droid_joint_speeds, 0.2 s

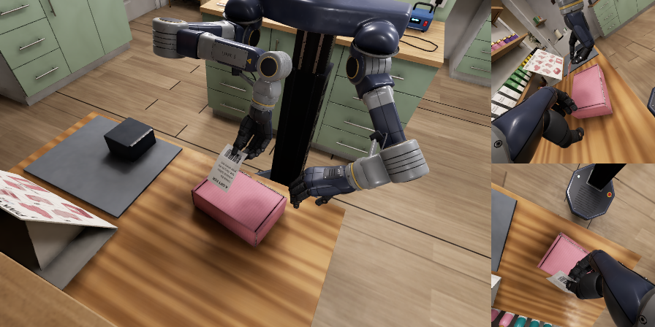R joints 10 105 -86 95 84 -95 -83, 481 -22 1062, 82 -20 -53, -52 12 -85, 0, tips 15 42 124, 21 53 125, 4 53 125, -13 49 122, -28 50 109. L joints 39 63 -37 78 85 -104 -51, 516 197 1037, 3 -14 -99, -20 97 -14, 36, tips 15 -21 124, 21 -72 125, 4 -73 125, -13 -73 121, -28 -75 109. Torso joints 566. Base. Camera 972 226 1609, -62 -28 -73, -44 90 4

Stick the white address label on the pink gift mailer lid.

[-0.21, -0.03, -0.01, -0.13, -0.04, 0.02, -0.18, 1.00, 0.000, 0.000, 0.000, 0.000, 0.000, 0.000, 0.000, 0.000, 0.000, 0.000, 0.000, 0.000, 0.000, 0.000, 0.000, 0.00, 0.00, 0.00, 0.00, 0.00, 0.00, 0.00, 0.62, 0.000, 0.000, 0.000, 0.000, 0.000, 0.000, 0.000, 0.000, 0.000, 0.000, 0.000, 0.000, 0.000, 0.000, 0.000, 0.000, 0.000, 0.000, 0.00]
